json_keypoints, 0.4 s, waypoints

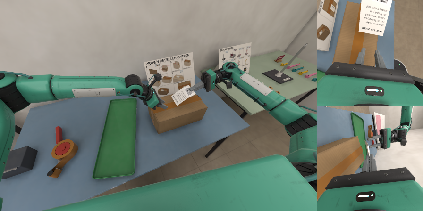R 553 -281 290, -13 93 -34, -5 33 94, 0. L 528 -124 235, 8 -64 -77, -99 -14 1, 30. Base. Head -11 49. Camera 132 -17 695, 64 -13 -75, -20 -98 0
{"right": {"points": [568.3, -393.3, 330.2, 553.4, -284.7, 280.3, 552.5, -278.0, 299.3]}, "left": {"points": [518.3, -47.3, 327.1, 503.3, -127.2, 235.4, 552.5, -120.5, 234.9]}, "base": [0.0, 0.0, 0.000], "head": [-0.200, 0.849]}

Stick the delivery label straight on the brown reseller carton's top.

{"right": {"points": [570.6, -392.5, 317.8, 555.2, -283.9, 268.0, 554.3, -277.2, 286.9]}, "left": {"points": [520.4, -52.6, 324.0, 505.4, -132.4, 232.2, 554.5, -125.7, 231.8]}, "base": [0.0, -0.1, 0.001]}
